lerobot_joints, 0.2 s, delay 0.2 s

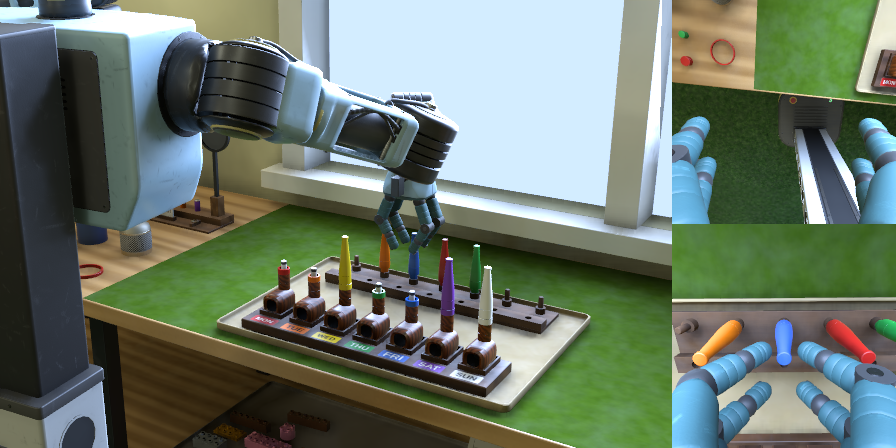R joints 64 29 -68 62 -114 87 -56, 580 -226 876, -1 0 -100, -10 -100 0, 19, tips 19 -17 131, 19 19 131, -19 18 131, -19 -18 131. L joints 94 62 -76 136 -75 101 -14, 323 182 1087, 0 0 -100, 0 -100 0, 112, tips 19 66 131, 19 -66 131, -19 -66 131, -19 66 131. Torso joints 738. Base. Camera -828 -816 1439, 84 43 -33, 46 -89 -1
{"right_j1.pos": 64.2, "right_j2.pos": 29.5, "right_j3.pos": -67.8, "right_j4.pos": 61.8, "right_j5.pos": -113.7, "right_j6.pos": 87.1, "right_j7.pos": -55.9, "right_grip.pos": 17, "right_thumb_x.pos": 18.7, "right_thumb_y.pos": -17.0, "right_thumb_z.pos": 130.9, "right_index_x.pos": 18.6, "right_index_y.pos": 18.5, "right_index_z.pos": 130.8, "right_middle_x.pos": -18.6, "right_middle_y.pos": 18.1, "right_middle_z.pos": 131.1, "right_ring_x.pos": -18.6, "right_ring_y.pos": -18.5, "right_ring_z.pos": 130.9, "left_j1.pos": 94.3, "left_j2.pos": 61.6, "left_j3.pos": -75.9, "left_j4.pos": 136.4, "left_j5.pos": -75.5, "left_j6.pos": 100.7, "left_j7.pos": -13.5, "left_grip.pos": 100, "left_thumb_x.pos": 18.6, "left_thumb_y.pos": 66.1, "left_thumb_z.pos": 131.0, "left_index_x.pos": 18.6, "left_index_y.pos": -66.1, "left_index_z.pos": 131.1, "left_middle_x.pos": -18.6, "left_middle_y.pos": -66.1, "left_middle_z.pos": 131.1, "left_ring_x.pos": -18.6, "left_ring_y.pos": 66.1, "left_ring_z.pos": 131.0, "t1.pos": 738.2, "forward.pos": 0.0, "left.pos": 0.0, "turn_left.pos": 0.0}

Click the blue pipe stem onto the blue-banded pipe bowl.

{"right_j1.pos": 63.2, "right_j2.pos": 28.9, "right_j3.pos": -68.3, "right_j4.pos": 60.4, "right_j5.pos": -114.1, "right_j6.pos": 85.3, "right_j7.pos": -56.4, "right_grip.pos": 8, "right_thumb_x.pos": 18.7, "right_thumb_y.pos": -10.4, "right_thumb_z.pos": 130.5, "right_index_x.pos": 18.6, "right_index_y.pos": 11.8, "right_index_z.pos": 129.8, "right_middle_x.pos": -18.6, "right_middle_y.pos": 10.8, "right_middle_z.pos": 130.1, "right_ring_x.pos": -18.6, "right_ring_y.pos": -11.2, "right_ring_z.pos": 129.9, "left_j1.pos": 94.3, "left_j2.pos": 61.6, "left_j3.pos": -75.9, "left_j4.pos": 136.4, "left_j5.pos": -75.5, "left_j6.pos": 100.7, "left_j7.pos": -13.5, "left_grip.pos": 100, "left_thumb_x.pos": 18.6, "left_thumb_y.pos": 66.1, "left_thumb_z.pos": 131.0, "left_index_x.pos": 18.6, "left_index_y.pos": -66.1, "left_index_z.pos": 131.1, "left_middle_x.pos": -18.6, "left_middle_y.pos": -66.1, "left_middle_z.pos": 131.1, "left_ring_x.pos": -18.6, "left_ring_y.pos": 66.1, "left_ring_z.pos": 131.0, "t1.pos": 738.2, "forward.pos": 0.0, "left.pos": 0.0, "turn_left.pos": 0.0}
